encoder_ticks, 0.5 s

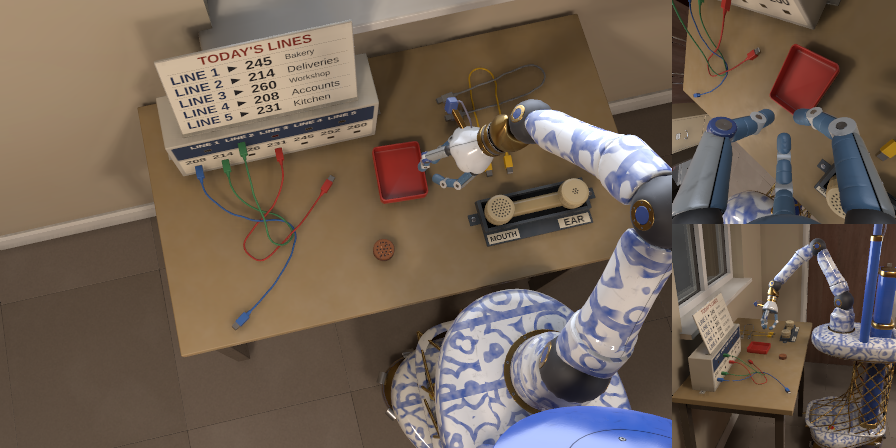R joints 36 30 38 116 27 38 75, 486 107 130, 9 55 -83, -11 -82 -56, 27, tips 0 -21 147, 18 10 147, -19 11 147. Torso joints 517. Base. Camera 76 387 1510, 24 -5 -97, -23 -97 -1
2459,2388,2482,3372,2350,2482,2897,27,0,-21,147,18,10,147,-19,11,147,517,0,0,2048

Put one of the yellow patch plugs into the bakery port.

2397,2564,2426,3102,2082,2795,2663,27,0,-21,147,19,10,147,-19,11,147,517,0,0,2048
